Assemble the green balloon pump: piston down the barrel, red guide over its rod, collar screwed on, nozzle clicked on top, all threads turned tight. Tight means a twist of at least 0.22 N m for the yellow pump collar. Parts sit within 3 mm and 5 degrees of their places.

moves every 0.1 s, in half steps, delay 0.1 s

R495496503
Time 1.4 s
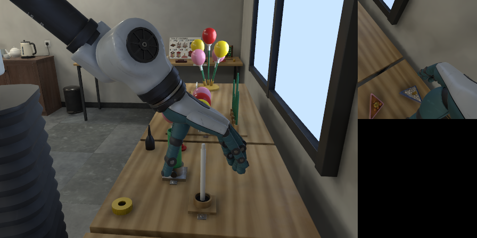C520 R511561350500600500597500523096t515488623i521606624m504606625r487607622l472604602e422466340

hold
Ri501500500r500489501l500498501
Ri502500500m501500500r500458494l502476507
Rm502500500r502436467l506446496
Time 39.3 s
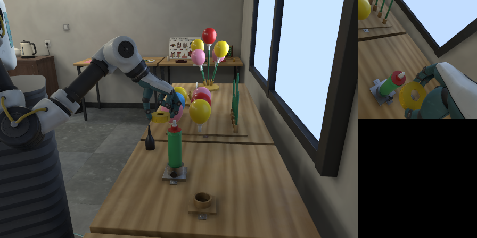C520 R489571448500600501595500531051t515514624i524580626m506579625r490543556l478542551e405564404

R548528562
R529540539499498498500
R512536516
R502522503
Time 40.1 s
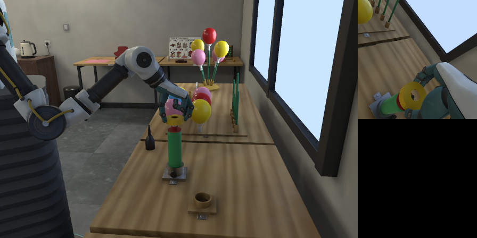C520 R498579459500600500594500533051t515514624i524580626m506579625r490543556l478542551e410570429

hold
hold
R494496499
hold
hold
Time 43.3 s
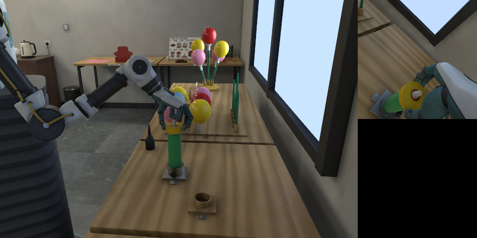C520 R498586458500600500600500492051t516514624i524580625m506579625r490543556l478542551e405573438

R498500501500622500500
R498500501498622501500
R500500500498618501500
R500500500498602501500
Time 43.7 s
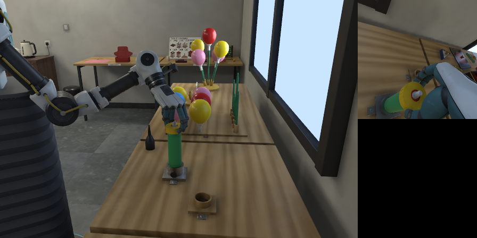C520 R498586459500600501562500422051t515513625i524580625m506579625r490543556l478542551e408568457

R499500498498578501500t501514498i498493499m501494498
R499502494500544500500t501505500i500498500m500498500
R503504489t501499500i500502500m500501500
R513508483500496500500t502498500i501504500m500504500
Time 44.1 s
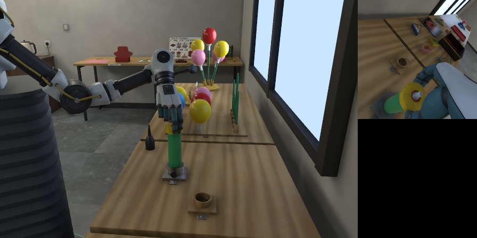C520 R498586458501600500521500402053t513511624i523579625m506579625r490543556l478542551e417560463

R529510478500486500500t502497500i500507500m500506500
R544506473500474500500t502497500i500508500m500508500r500498504l500499504
R551502469500466500500t502502500m500506500r500499503l500499503
R540502459498462501500t500506500r500498507l501498506
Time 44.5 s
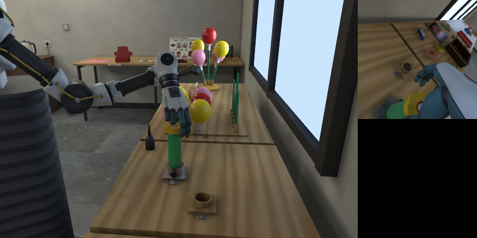C520 R504588455500600501532501405072t517499624i524587625m506586625r490542558l478541553e420560460

R522502451498460501500t497508500r500500504l500499503
R497502450500458500500t493508500r500500504l500500503
R476500461500458500500t489507501r500500502l500500502
R455500481498458501500t487501500r500500502
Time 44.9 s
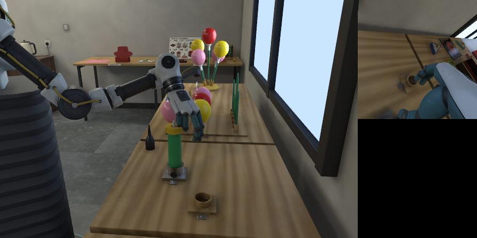C520 R509588446500600501554501416062t525511624i524588625m506588625r490541563l478540557e420562452

R448502506497456499500t486494500
R454502533499456498500t491489499r500500502l501500501
R469502552500458500500t496488500r500499501
R489502563500458500500t501489500r500499501
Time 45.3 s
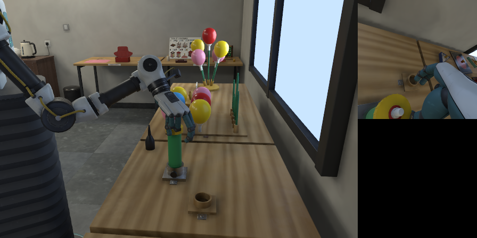C520 R501588447500600500575500434062t507511624i524588625m506588625r490541565l479539559e410569446

R509500567500458500500t505492500
R529500559500460500500t508496500
R545498547502460499500t511500501
R556496527502460499500t510505501
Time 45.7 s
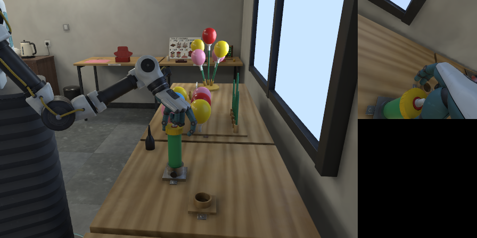C520 R503589459499600500590500457077t509497623i524588625m506588625r490540566l479540559e408570451

R559498504500460500500t506508501
R549498480499460498500t500510501
R532498464499460498500t495511500
R505498455499458498500t491509500
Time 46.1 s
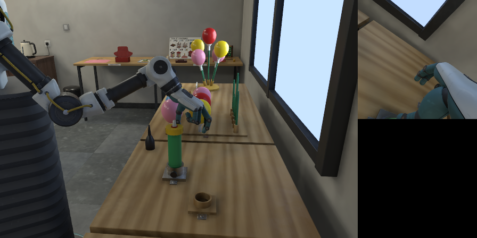C520 R514589461500600500598500481070t528503624i524588625m506588625r490540566l479540559e415566449

R480502456500456500500
R454504472500456500500t486493500
R439504493500458500500t488487500
R438502522502458499500t494484500
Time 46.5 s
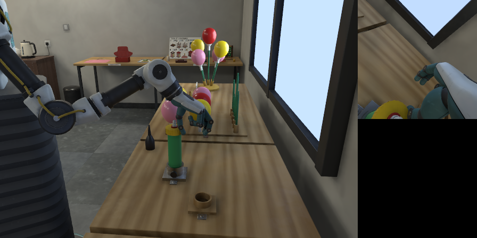C520 R511589453500600500600500508056t512518624i524588625m506588625r490540566l479540559e414567435

R446500542502458499500t499486500
R463498558500458500500t504490500
R480498566500460500500t507495501
R503498566502462499500t509499501
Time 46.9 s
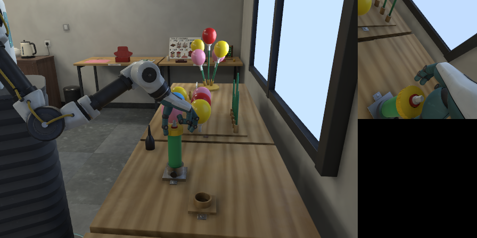C520 R501589461500600499593500536074t506499623i524588625m506588625r490540566l479540559e408571431

R523498556502462499500t508505501
R538498540500460500500t504510501
R546500518500460500500t499511501
R544500492499460498500t493511500
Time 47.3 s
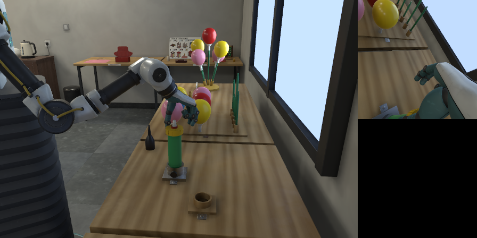C520 R505589472499600500581501559074t524499624i524588625m506588625r490540566l479540559e413568438

R535498469501460497500t490509500
R513500452499458498500t488502500
R489502444500458500500t485494500
R459502452500458500500t489487500
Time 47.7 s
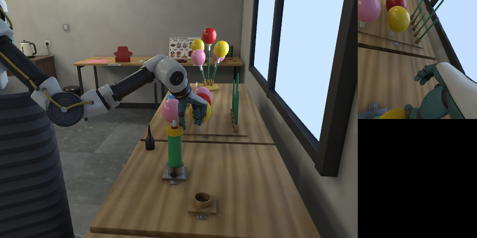C520 R511589468500600500563500578053t516520624i524588625m506588625r490540566l479540559e422562434

R441502466500462500500t495484500
R438498484500466500500t501484500
R444494492500474500500t508485500
R463488492502486499500t509492500
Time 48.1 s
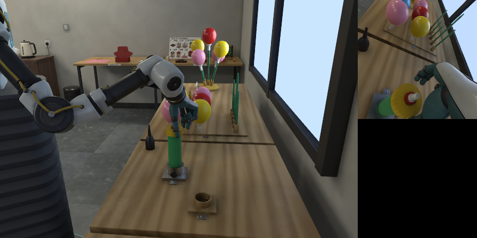C520 R501590461500600500542500591070t506503623i524588625m506588625r490540566l479540559e419562422

R482488485500494500500t507499501
R494492487t504505501
Rt502506501
Rt501505500
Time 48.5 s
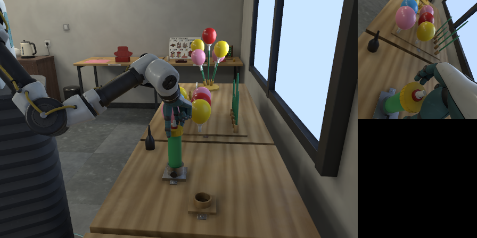C520 R498588459500600500537500593071t515502624i524588625m506588625r490540566l479540559e417562417

hold
Rt500501500
Rt500506500i500495500m500495500
R499496498
R499498498500502500500t500506500i500495500m500495500
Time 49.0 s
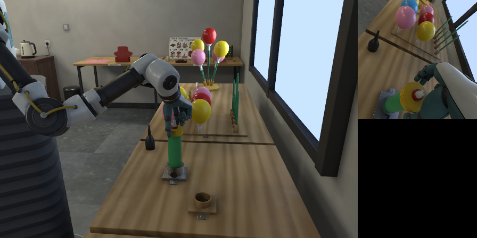C520 R498588459500600500537500593063t515508624i524586625m506586625r490540566l479540559e417562417

Rt500505500i500495500m500495500
R498498501500514500500t500504500i500495500m500495500
R498496501500534500500t500504500i500499500m500495500
R497496502500550500500t500507500i499497500m500497500
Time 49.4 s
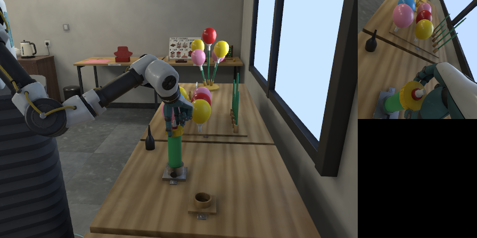C520 R498589459500600500543500590054t515512624i524581625m506580625r490540566l479540559e417562417

R497496502500552500500t502524496i499489499m500491498r500500498l500500498
R497496502500550500500t505538490i498481497m499483495r500500497
R498496501499550498500t508542487i498479496m499480494l501500497
R498496501499550498500t512543486i497477495m499477493r500500497
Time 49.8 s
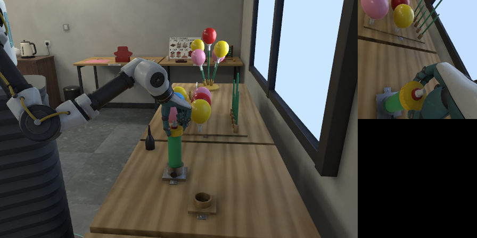C520 R498589459499600500571500570049t508515624i525580625m506579625r490540564l479540557e411566418

R498496501499552498500r500500497l501501498
R498496501500488500500t517542486l500500498
Rt519543486i495478495r500500497l500500498
Rt520543485l500500498
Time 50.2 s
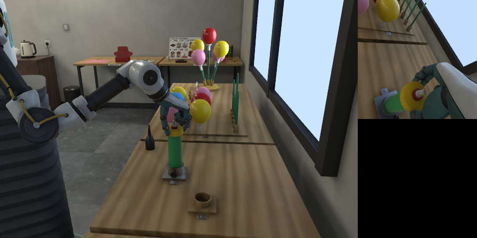C520 R498589458500600500578500563048t509516624i526579625m506579625r490540561l479540555e408569421

hold
Ri495476495r500501498l500501498
Rt510530493i497484497m500486496l500500499
Rt502507500i499496500m500496500r500500501l500500501
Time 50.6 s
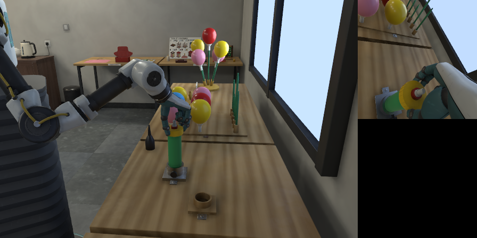C520 R498589458500600500575500566048t511516624i525580625m506578625r490540558l479541552e410568419

Rt500499500i501501500m500501500
Rt501497500i500504500m500503500
Rt502493500i500507500m500506500
Rt504487500i499513500m501513500r500500502l500499502
Rt504490500i499507500r500500504l500499504
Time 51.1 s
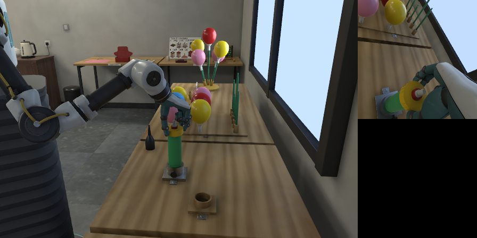C520 R498589459500600500576500565057t511511624i526584625m505582625r491540560l479540554e410568420

Rt503496500i499501500m501504500
Rt501502500i499497500m500498500r499501503l500500504
Rr500500502l500500502
Rt500502500r500500502
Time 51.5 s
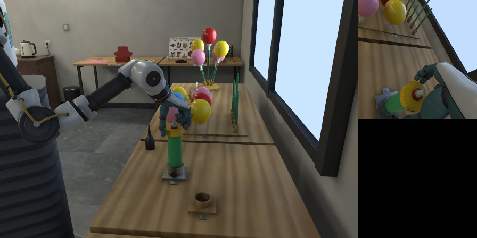C520 R498589459500600500576500565072t515503624i524589626m506591626r490540564l478539558e410568419

Rl501500501
R498490501
R498472501500494500500
R498454504500488500500
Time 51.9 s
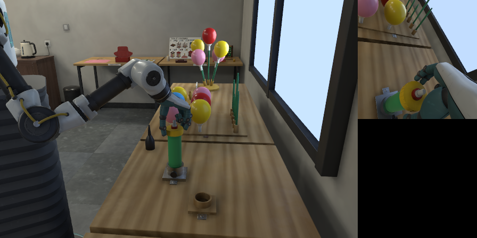C520 R498588459500600500576500565069t515505624i524589626m506589626r490540566l479539560e410568419

R495438508500482500500
R488436519500476500500t500505500i500496500m500495500
R478444541500468500500
R464464567500460500500t500505500i500496500m500495500
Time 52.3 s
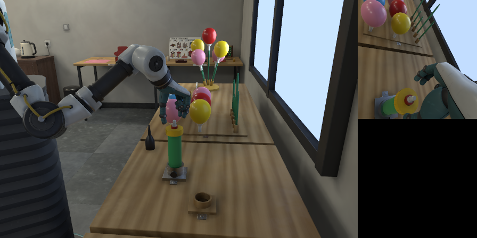C520 R497577461500600500566500575065t515507624i524587626m506587626r490540566l479539560e414564418

R455486587500452500500i500499500m500499500
R449506597500446500500t501514499i499493500m500493499r500500499l500500498
R449524597500442500500t500504500i500498500m500497499r499500500l500500499
R449540592500440500500t500498500m500500499r500500501l500500501
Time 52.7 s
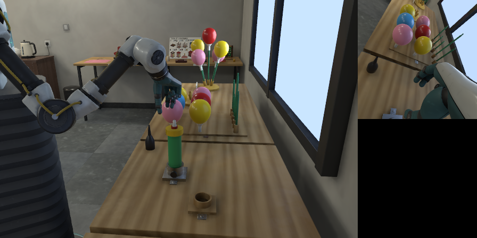C520 R488576478500600500538500593051t515516624i524582626m506581625r490540565l479539559e416566431

R453550588500440500500m500503500r500500501l500500501
R455558584500442500500
R455562584502444499500
R456562581502450499500
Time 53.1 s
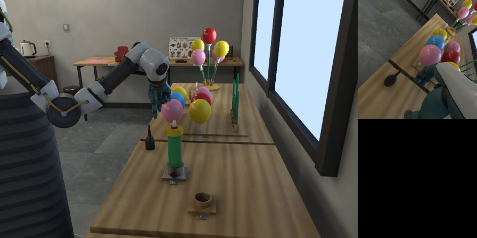C520 R479587495500600500498500600057t515511624i524582626m506583625r490540566l479539560e413567449

R457560578500456500500
R461554571500464500500
R470538554499476498500
R480524536501486497500
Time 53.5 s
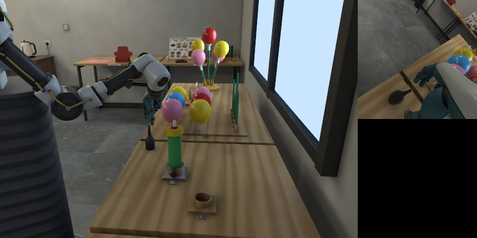C520 R472599510500600500469500595057t515511624i524582626m506583625r490540566l479539560e410566463

R488510519
hold
hold
R497510499
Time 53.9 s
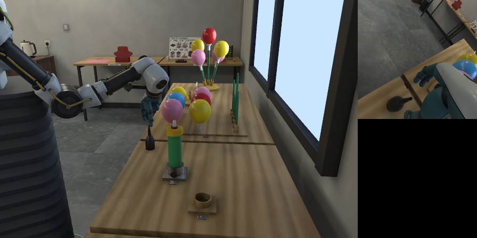C520 R470601513501600500466500594057t515511624i524582626m506583625r490540566l479539560e408565467

R497524499
R498540497
R500546496500500500500t500501500
R498554497t501512499i499495499m500495499r500500499l500500499
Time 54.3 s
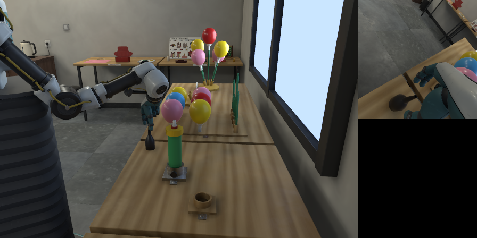C520 R470607513500600500466500594057t515511624i524582626m506583625r490540566l479539560e407566466

R497556499t500504500i500497500m500497500r499500500l501500500
R497556499t501516498i499492499m500492499r500500499l500500499
R498550501t499503500i500496500m500497501r500500501l500500501
R498538501t500509500i500488500m500489500
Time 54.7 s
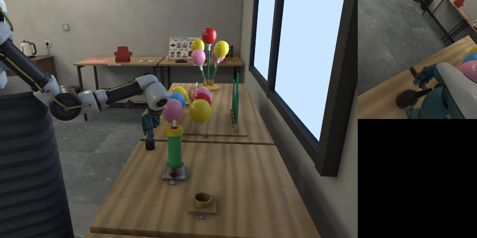C520 R470619512500600500466500594040t516522624i523576625m506577624r490540565l479539559e407566465

R498524501t499507501i501489501m500489501
R498512501t500508500i500489500m500488500
Rt501513497i499496498m500496498r500500498l500500498
Rt503530490i498490496m500490495r500500497l501500497
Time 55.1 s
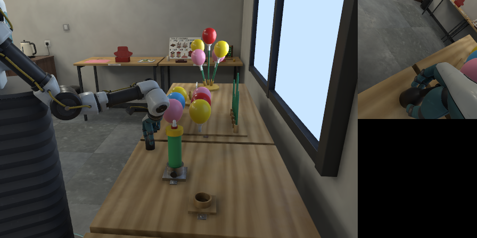C520 R470623513500600501466499594033t515522625i525569626m506570626r490540566l478539560e408566465

Rt505542482i497483494m499484492
Rt505539483r500500497l501501497
R496502500t505540482i497478493m499479492r500500497
Rt505539483l500500498
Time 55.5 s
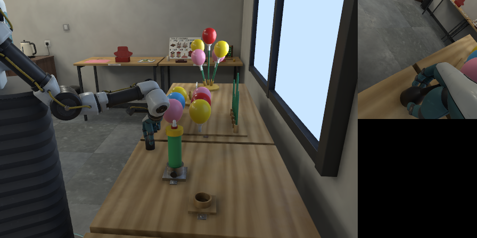C520 R470623512500600501466500594031t515526624i524571625m505572625r490540563l479540556e408566465

Rr500500497l500500498
hold
Rr500501497l500501498
R497498499
R500482496498502501500r500501498l500501498
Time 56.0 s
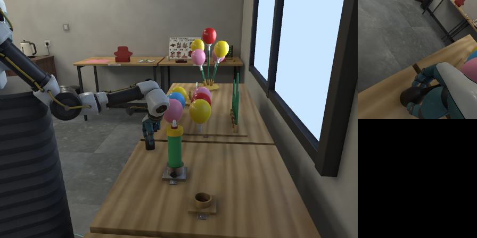C520 R470623512500600500466500594031t515525624i524571625m505571625r490541559l479541553e408566465

R503460489498506501500
R511428477500510500500r500501498l500501498
R515408463500514500500
R521396454500520500500
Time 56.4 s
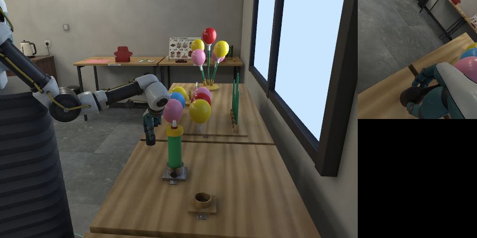C520 R472614509500600500470500595031t516525624i524571625m505571625r490542557l478542551e408567463

R524394450500522500500t504540482m501480493r499501499
R526394447500524500500
R528398446500526500500
R528402443500528500500
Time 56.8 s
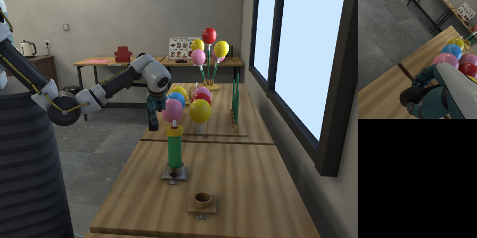C520 R477594499500600500485500599031t516525624i524571625m506572625r490542556l478542551e411568455

R532404438500528500500
R533410431498526501500
R537416426498526501500
R541430418500526500500
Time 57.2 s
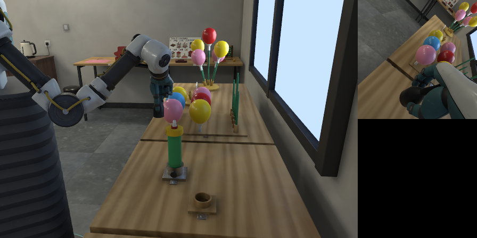C520 R484576485500600500504500600031t516525624i525571625m506572625r490542556l478542551e418565443

R545444409500524500500
R546470406500520500500
R545492409500518500500
R534510430500512500500
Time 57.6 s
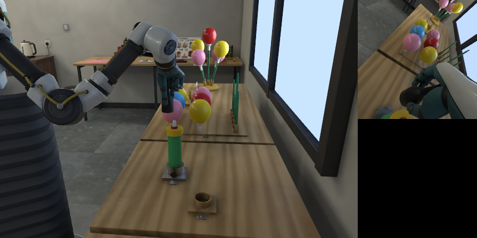C520 R493567467500600500520500598031t516525624i525571625m506572625r490542556l478542551e425558425

R522514451500508500500
R510508478
hold
R498498501
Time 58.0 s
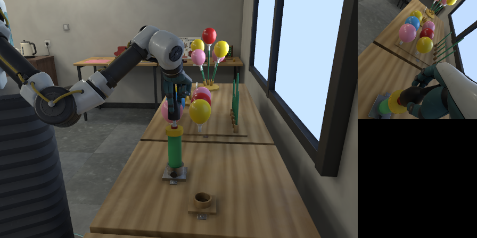C520 R498569458500600500525500597031t516525624i525571625m506572625r490542556l478542551e425554415

hold
hold
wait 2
R497498502
R496502500
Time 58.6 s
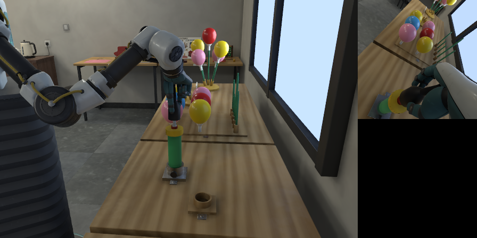C520 R498570458500600500525500597031t516525624i525571625m506572625r490542556l478542551e425554415

R496504500
R497506499
R498508501
R497508502
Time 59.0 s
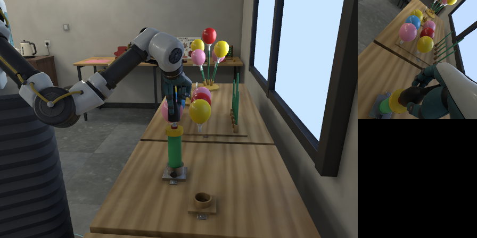C520 R498571458500600500525500597031t516525624i525571625m506572625r490542556l478542551e425555415

R497508502
R497508502
R498496501
hold
